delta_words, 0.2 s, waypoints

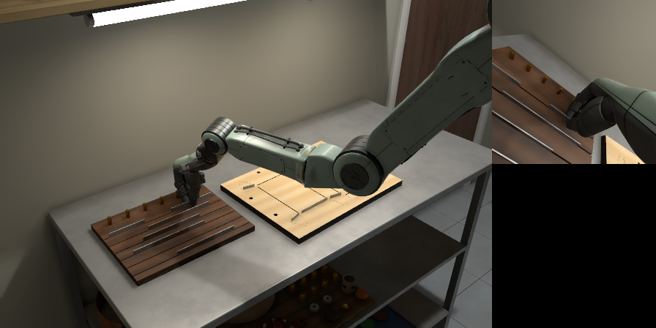R -153 762 1126, 0 100 0, -62 0 78, 0, tips 20 48 149, 31 65 150, 8 65 150, -13 49 77. Camera 798, 0 50 86, 100 1 0

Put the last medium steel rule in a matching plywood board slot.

R down 1 away 1 tipaway 0t501510496i499495498m500496498r500500497
